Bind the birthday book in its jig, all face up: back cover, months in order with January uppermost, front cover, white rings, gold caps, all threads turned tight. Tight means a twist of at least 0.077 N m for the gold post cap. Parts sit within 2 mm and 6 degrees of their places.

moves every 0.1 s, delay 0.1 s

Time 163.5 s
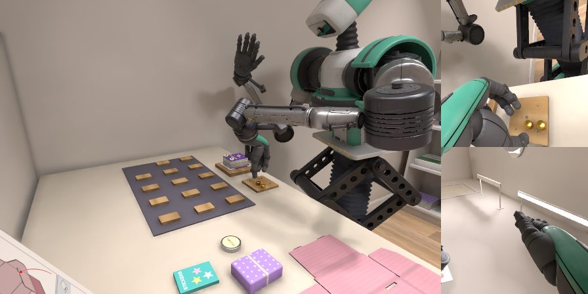C518 R516507473454523414542421456028t555604574i526640601m504654602r482645597l460624584e574575547 L529579431500600502449502414033t515477625i523428625m506430625r490460566l479461560e573521354

R477559511524520506500 Lt500497499m500502499
R477558515523520502500 Lt501486497i500507499m500507498r500500498l500500498
R480557519522519495500 Lt500498500i500501500m500501500r499500500l501500500
R486557522520517489500 Lt501491498i500505499m500504499r500500499l500500499
R495558523517514482500 Lt500506501i500498500m500496501r500500501l500500501
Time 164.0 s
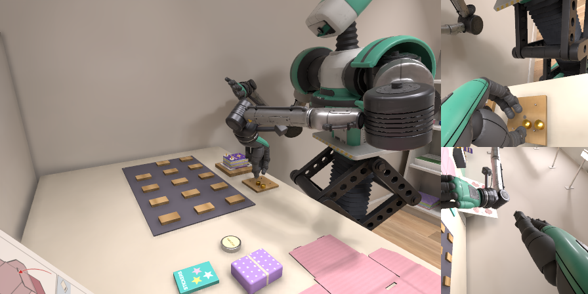C518 R503539481430551451522449417028t555604574i526640601m504654602r482645597l460624584e587573560 L529580431500600502449502414021t515470623i523434625m506435624r490460565l479461559e573521353

R505558522515512476500e517493512 Lm500497501
R519554519512508469500e513493510
R531548516510504465500e508493511
R540538511507500463500
R543527507504498465500
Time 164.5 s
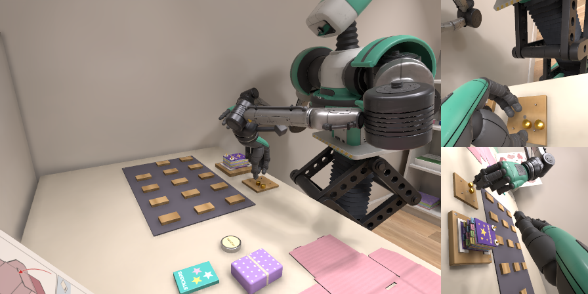C518 R513569492460588476488469406028t555604574i526640601m504654602r482645597l460624584e595568567 L529580431500600502449502414028t515475624i523432625m506432625r490460566l478461560e573521354

R536515504501497472500
R526507502500497481500
R514501500500498490500
R505500499500499496500
hold
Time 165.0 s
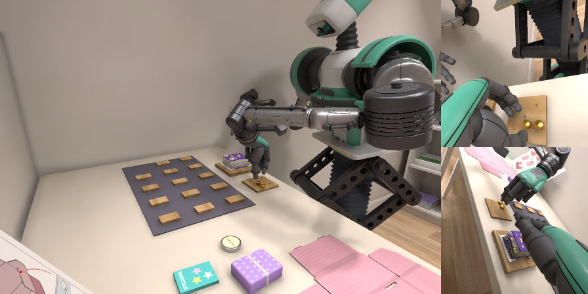C518 R528575494495597477482476405028t555604574i526640601m504654602r482645597l460624584e596566571 L529580431500600502449502414028t515475624i523432625m506432625r490460566l478461560e573521354

R500500500
R500500500 L500501500500501499500t500498500i500501500m500502500
R500507500 L500508501t500496500
R500516501 L500515501t501485497i499506499m500507498r500500498l500500498
R501527501 L500518501t499500500i500500501m500501500r500500501l501500500
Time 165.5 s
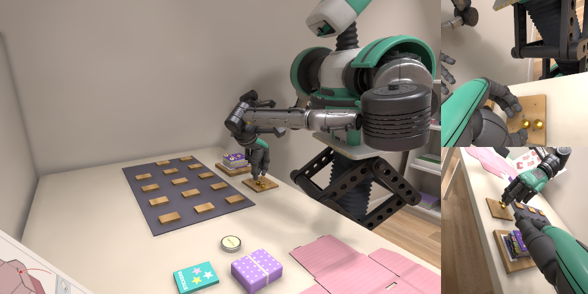C518 R528577494496597477482476405028t555604574i526641601m504654602r482645597l460624584e596566571 L529582431501600502448502414023t515472624i523433625m506434625r490460566l478461559e572521354

R501533501500501500500 L500516501t501490497i500505499m500506498r500500499l501500499
R501530501 L500510500t499506502i501499501m500498501r500500501l500500501
R501520502
R500513501e507502496 Lt499508502
R500510501 Lt499507501
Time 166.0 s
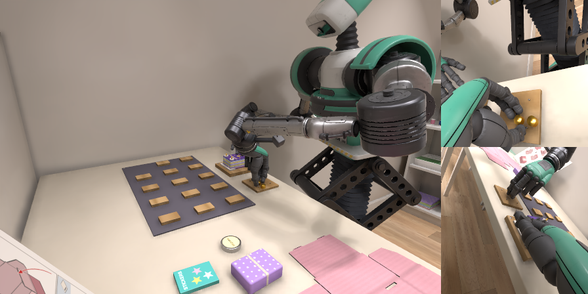C518 R528590494495597476481476405029t555604574i526641601m504656599r482645596l460624584e602566570 L529587431501600502449502414017t515467624i524435626m506436625r490460566l478461559e572524355

R500508500 Lt499507501
Rm501495506r500499502 Lt500507501
hold
Rm501493508r500497504
Rm501494508r500495506 Lt500502501i500504499m500502500
Rm500493508r500495507 Lt500498501i500506500m500505500
